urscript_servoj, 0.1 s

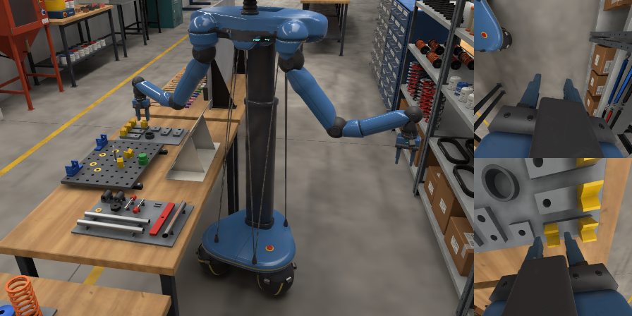R joints 103 30 74 0 -104 -118, -42 -731 80, 0 0 -100, 25 -97 0, 45. L joints 95 32 83 0 -114 85, 37 745 147, 0 1 -100, 0 100 1, 47. Torso joints 694. Base. Camera 1751 736 1028, -79 -37 -48, -42 91 -2
servoj([1.8047, 0.5211, 1.2961, 0.0023, -1.8167, -2.0563]) # right
rq_move(134) # right
servoj([1.6505, 0.5621, 1.4443, -0.0020, -1.9923, 1.4865]) # left
rq_move(127) # left
set_torso([0.694])
set_base([0.000, 0.000, 0.0000])

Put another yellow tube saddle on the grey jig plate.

servoj([1.8068, 0.5118, 1.2419, 0.0026, -1.7519, -2.0553]) # right
set_base([0.000, 0.000, 0.0001])
